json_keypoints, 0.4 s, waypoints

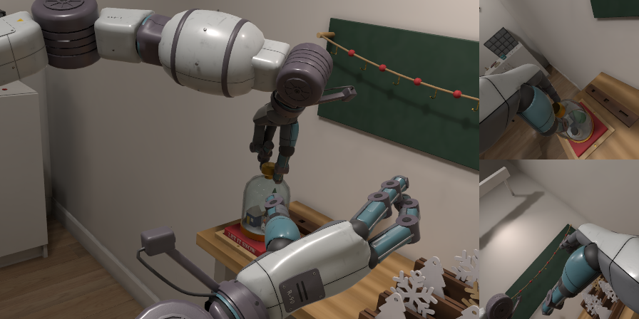R 742 -206 317, 65 75 12, 70 -65 30, 119, tips 21 -14 152, 30 130 154, 6 130 155. L 898 217 174, 1 1 -100, 0 -100 -1, 23, tips 21 -28 153, 22 -88 155, 9 -54 93. Camera 409 -632 557, 41 84 -35, 91 -41 8
{"right": {"points": [663.8, -295.9, 302.5, 693.3, -160.5, 296.1, 790.0, -250.9, 338.4], "thumb": [21.3, -13.6, 151.9], "index": [29.9, 129.6, 153.6], "middle": [5.7, 130.2, 154.5]}, "left": {"points": [896.8, 214.9, 294.0, 897.8, 194.9, 173.7, 897.6, 238.4, 174.3], "thumb": [21.4, -27.5, 153.4], "index": [22.2, -88.4, 154.8], "middle": [8.8, -54.4, 93.1]}}

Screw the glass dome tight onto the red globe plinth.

{"right": {"points": [663.5, -296.3, 302.2, 692.6, -160.8, 295.8, 789.6, -251.0, 338.0]}, "left": {"points": [897.3, 213.1, 296.7, 904.1, 196.2, 176.1, 889.2, 236.7, 177.4], "thumb": [21.5, -27.1, 153.3], "index": [22.8, -87.7, 154.8], "middle": [8.7, -54.5, 92.6]}}
